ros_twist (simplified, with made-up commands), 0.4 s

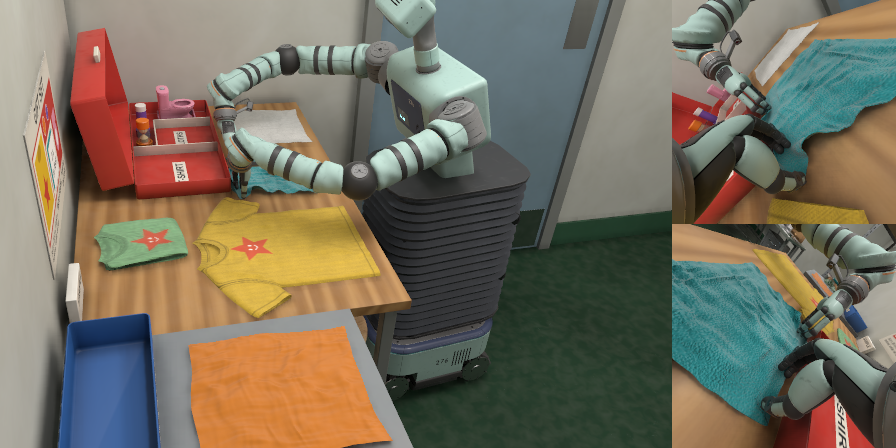R 610 -152 793, 0 -1 -100, 12 99 -1, 39, tips 13 13 104, 17 66 105, 4 64 105. L 625 15 793, 0 0 -100, 6 100 0, 37, tips 13 -14 104, 18 -63 105, 3 -64 105. Base. Camera 985 1469 1671, -34 -77 -55, -93 36 7

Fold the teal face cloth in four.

right_twist: {linear: {x: 0.000, y: 0.004, z: 0.002}, angular: {x: 0.00, y: 0.00, z: 0.00}}
right_gripper: {position: 0.056}
right_thumb: {thumb_x: -0.001, thumb_y: -0.001, thumb_z: 0.000}
right_index: {index_x: -0.001, index_y: 0.005, index_z: 0.000}
right_middle: {middle_x: 0.000, middle_y: 0.010, middle_z: 0.001}
left_twist: {linear: {x: 0.002, y: 0.026, z: 0.003}, angular: {x: 0.00, y: 0.00, z: 0.00}}
left_gripper: {position: 0.046}
left_thumb: {thumb_x: -0.001, thumb_y: -0.001, thumb_z: 0.002}
left_index: {index_x: 0.002, index_y: -0.006, index_z: -0.001}
left_middle: {middle_x: 0.000, middle_y: -0.014, middle_z: -0.002}
cmd_vel: {linear: {x: 0.000, y: 0.000}, angular: {z: 0.000}}
